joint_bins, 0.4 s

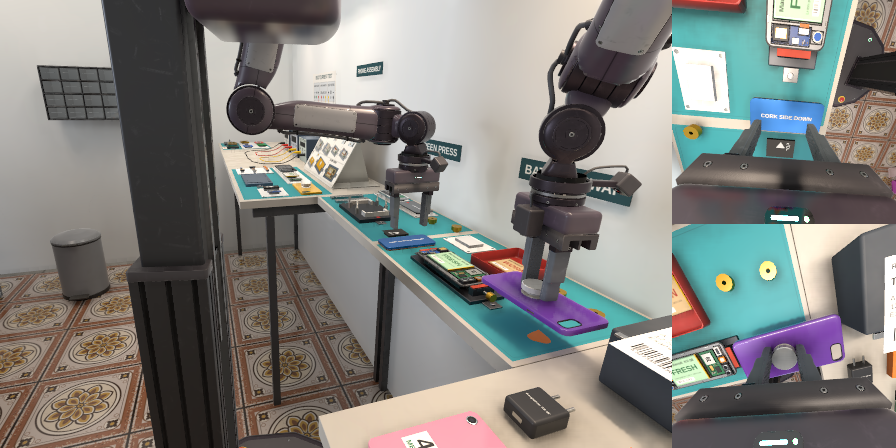R joints 72 38 -110 96 -60 -17 146, 410 -164 76, 0 0 -100, 0 -100 0, 34. L joints -19 0 4 108 -43 -88 -40, 336 198 53, 0 0 -100, -98 -20 0, 64. Torso joints 922. Base. Camera 63 -611 321, 12 94 -31, 99 -12 2

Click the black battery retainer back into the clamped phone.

128 128 128 128 128 128 128 50 125 125 161 122 117 140 107 148 128 128 128 128
